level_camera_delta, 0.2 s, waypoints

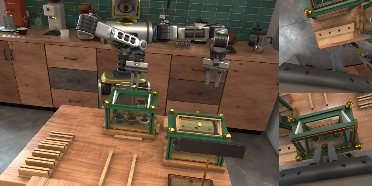R -3 511 1074, -8 91 -41, -99 -3 13, 15. L 374 454 1018, 0 100 0, -83 0 55, 35. Base. Camera 735, 2 46 89, 100 -5 0

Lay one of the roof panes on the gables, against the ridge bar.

R499504500498500501485 L500500500 B500500500
